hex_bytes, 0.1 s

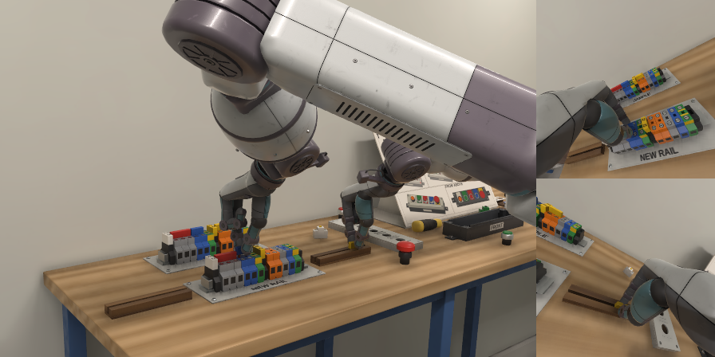R 208 412 1324, -3 100 7, -42 -8 90, 0, tips 22 43 153, 26 66 155, 9 56 79. L -44 368 1136, -5 100 6, 73 8 -68, 0, tips 21 -46 153, 24 -69 155, 9 -55 79. Camera 451, 0 20 98, 100 -2 0

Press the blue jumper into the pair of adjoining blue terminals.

7FF800800800800800FFF80080080080080080080080080080280180F800800800FFF7EF86E8237E779982C800800800
